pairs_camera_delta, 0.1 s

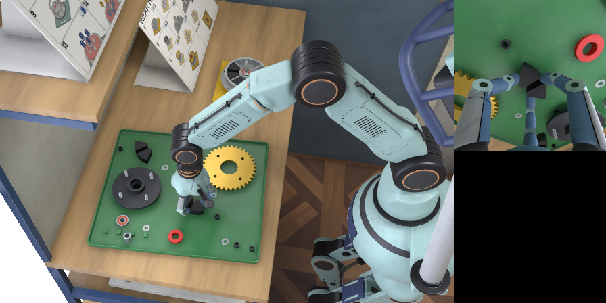R -92 133 1426, 0 59 80, -100 3 -2, 41, tips 0 -28 146, 25 14 146, -25 15 146. Base. Camera 1255, 1 -59 -81

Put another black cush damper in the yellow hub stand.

position x=+1 y=-6 z=-3 rotation rx=+0.0 ry=+0.9 rz=+1.2 grip=-15 thumb thumb_x=+0 thumb_y=+3 thumb_z=-1 index index_x=-3 index_y=-2 index_z=-1 middle middle_x=+3 middle_y=-2 middle_z=-1 | base forward=+0 left=+0 turn_left=+0.0
